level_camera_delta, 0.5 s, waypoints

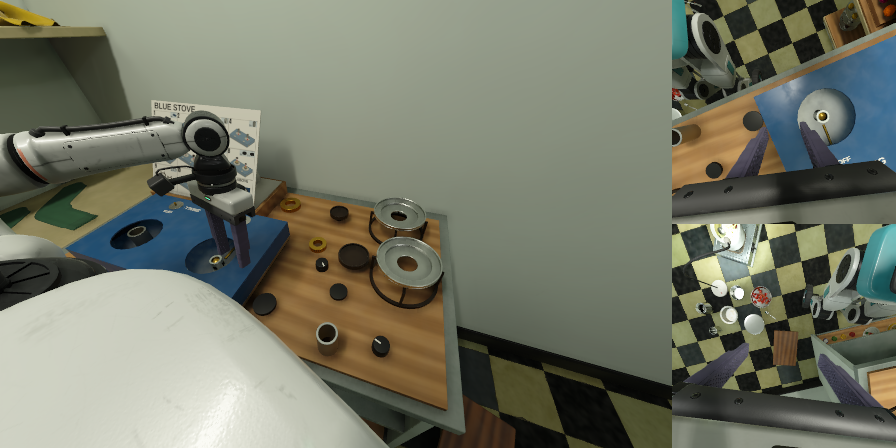R 388 307 -215, 0 100 0, -76 0 64, 128. L -230 384 334, -9 99 -12, -85 -1 53, 59. Base. Head 40 41. Camera 518, 0 66 75, 100 0 0

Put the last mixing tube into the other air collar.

R500500500 L669506394499500499500 B500500500
